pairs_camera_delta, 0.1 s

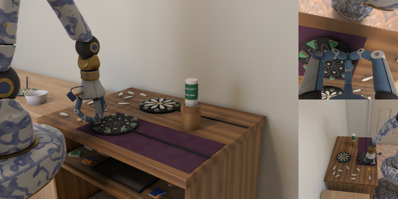R -184 75 994, 2 95 31, -49 -26 83, 9, tips 0 -13 131, 11 6 131, -11 6 131. Base. Camera 391, -3 -95 -31

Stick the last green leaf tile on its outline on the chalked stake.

position x=+0 y=+6 z=+2 rotation rx=-0.5 ry=+0.9 rz=+0.2 grip=-9 thumb thumb_x=+0 thumb_y=+5 thumb_z=-3 index index_x=-7 index_y=-4 index_z=-4 middle middle_x=+7 middle_y=-4 middle_z=-4 | base forward=+0 left=+0 turn_left=+0.0
